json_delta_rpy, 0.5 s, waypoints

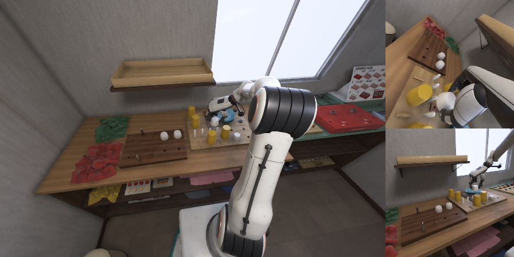R 648 -93 1021, 21 -6 -98, 36 93 2, 31, tips 21 30 176, 21 99 178, 9 64 89, -15 61 80, -31 60 72. Base. Head -8 45. Camera 22 144 1590, 70 -10 -70, -14 -99 0

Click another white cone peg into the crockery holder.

{"arm": {"position": {"x": -43.9, "y": 189.5, "z": -25.9}, "rotation": {"roll": 0.4, "pitch": 0.0, "yaw": 5.8}, "grip": 0.11, "thumb": {"thumb_x": 2.0, "thumb_y": 26.6, "thumb_z": -6.0}, "index": {"index_x": 3.4, "index_y": -24.8, "index_z": -6.8}, "middle": {"middle_x": 0.0, "middle_y": 0.0, "middle_z": -0.1}, "ring": {"ring_x": -0.3, "ring_y": 0.5, "ring_z": -0.3}, "little": {"little_x": 0.7, "little_y": -0.1, "little_z": 0.0}}, "base": {"forward": -0.1, "left": -0.1, "turn_left": 0.0}}
